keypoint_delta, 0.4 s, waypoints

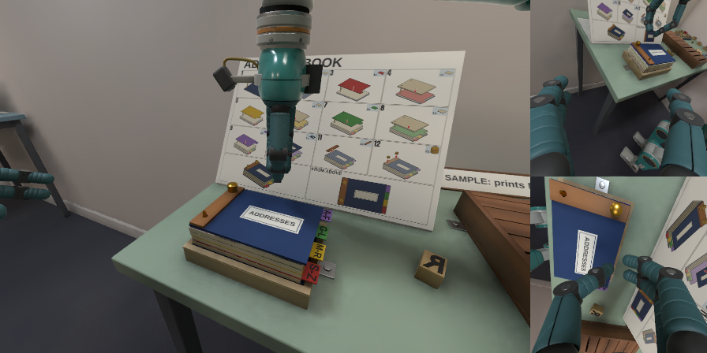R 19 122 273, 0 100 1, 9 -1 100, 11, tips 0 -15 145, 12 14 146, -12 14 146. L -284 124 198, 79 43 44, 57 -26 -78, 126, tips 0 75 145, 12 -74 147, -12 -74 147. Base. Head 6 27. Camera 231, 0 45 89, 100 0 0

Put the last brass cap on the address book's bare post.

R583502486504501489498500511t500495500i500505500m500505500 L500501500500499500500500500 B500500500
